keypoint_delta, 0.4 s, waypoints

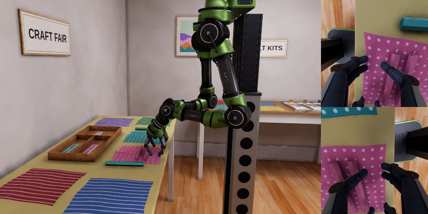R -10 489 1455, 0 100 0, 99 0 -12, 30, tips 0 -24 145, 12 23 147, -12 23 147. L -25 490 1320, 0 100 0, -100 0 8, 28, tips 0 23 146, 12 -22 147, -12 -22 147. Base. Camera 1326, 0 18 98, 100 -1 0

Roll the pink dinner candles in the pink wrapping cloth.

R500522500495499500504499499t500500500i500500500m500500500 L498521501505501499496501500t500499500i500500500m500500500
